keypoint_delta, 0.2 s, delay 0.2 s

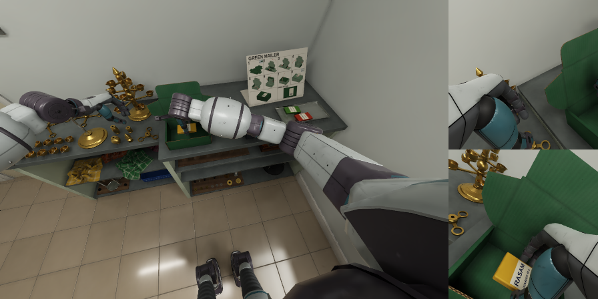R -201 594 545, 0 100 -1, -20 1 98, 53, tips 22 21 153, 30 94 155, 6 95 155. L -470 495 517, 26 95 18, 2 18 -98, 26, tips 22 -35 153, 30 -81 155, 6 -81 155. Base. Camera 694, 0 83 56, 100 0 0

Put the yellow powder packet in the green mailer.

R499571500498499515503499486t501509499i500495499m500498500 L500501500501500500501500500t500500500i500500500m500499500 B500500500
